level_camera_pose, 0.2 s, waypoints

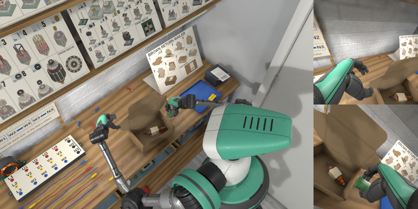R 104 1266 926, -2 100 0, -63 -2 78, 29, tips 15 24 125, 24 68 125, 6 68 125, -10 43 56, -22 41 51. L -198 1175 791, 50 77 40, 62 0 -78, 46, tips 15 -16 124, 24 -77 126, 7 -77 125, -10 -40 67, -21 -40 59. Base. Camera 1410, 1 79 61, 100 -1 0
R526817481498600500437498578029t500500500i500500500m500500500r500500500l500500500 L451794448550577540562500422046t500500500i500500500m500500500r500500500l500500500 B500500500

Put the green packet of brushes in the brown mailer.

R514817473497600500437498578014t501512497i499494498m500494498r500499500l501500500 L451794448550576540562500422047t500501500m501500500
